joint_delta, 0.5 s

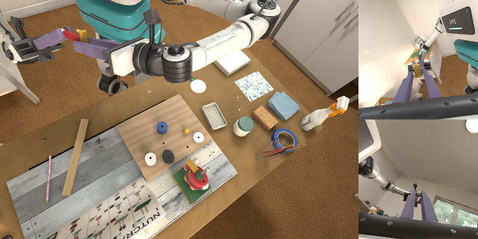R joints 60 29 -85 98 29 52 15, 373 104 413, -17 79 59, 92 -9 38, 16. L joints -49 97 54 112 -13 63 -102, 379 176 415, 3 -97 -26, -92 8 -38, 32. Torso joints 357. Base. Camera 635 518 801, -43 -9 -90, -43 90 11

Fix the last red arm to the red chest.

R500500500500500500500519 L501499500500500500501469 B500500500
